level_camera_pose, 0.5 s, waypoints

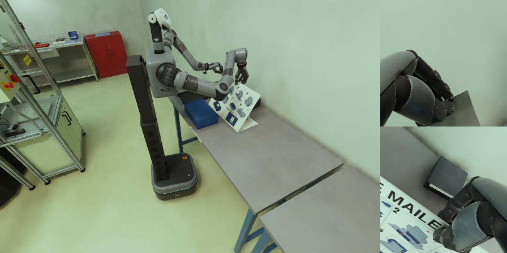R 324 604 1204, -39 90 -19, 81 43 39, 0, tips 17 38 123, 24 52 125, 6 52 125, -13 53 120. L 254 650 1539, 66 73 15, -72 68 -16, 0, tips 17 -39 123, 24 -52 124, 6 -51 125, -12 -45 120. Base. Camera 1737, -3 64 77, 100 5 0
R581651551461590481581543539000t500500500i500500500m500500500r500500500 L563662635566573515428568484000t500500500i500500500m500500500r500500500 B500500500

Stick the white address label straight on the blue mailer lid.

R574651566461590481582543539000t502517494i499489495m500496498r500498499 L560662643565575514427566483000t501490496i499508497m500505497
